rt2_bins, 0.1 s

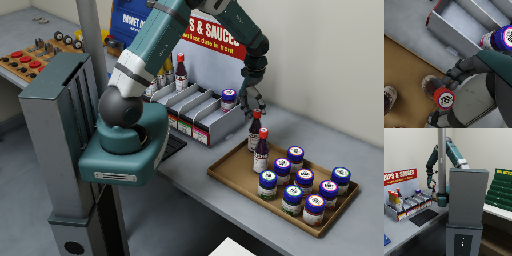R 414 338 169, 45 -40 -80, -59 54 -60, 49, tips 15 15 125, 24 79 125, 7 79 125. Base. Camera 390 -868 963, -14 80 -58, 99 15 -3

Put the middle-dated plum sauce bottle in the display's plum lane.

0 128 128 128 128 128 128 123 128 128 128 128 128 128 128 128 128 128 128 128
